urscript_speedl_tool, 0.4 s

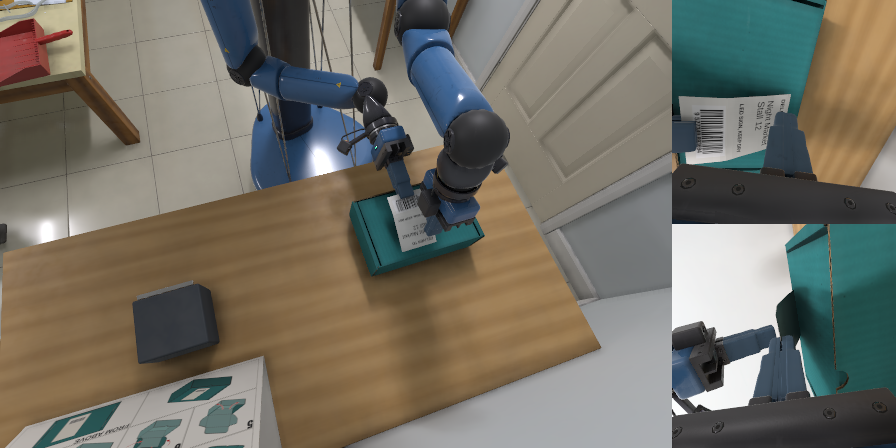R 171 586 293, 30 14 -94, -4 99 13, 0. L 217 570 211, 6 98 -19, 30 -20 -93, 0. Base. Camera 699, 5 93 35, 100 -6 0

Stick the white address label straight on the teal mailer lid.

speedl(in_tool([-0.001, 0.048, -0.007, 0.03, 0.01, 0.00]), a=5) # right
rq_move(255) # right
speedl(in_tool([-0.039, -0.015, 0.084, 0.00, 0.00, 0.00]), a=5) # left
rq_move(254) # left
set_base([0.000, 0.000, 0.000])
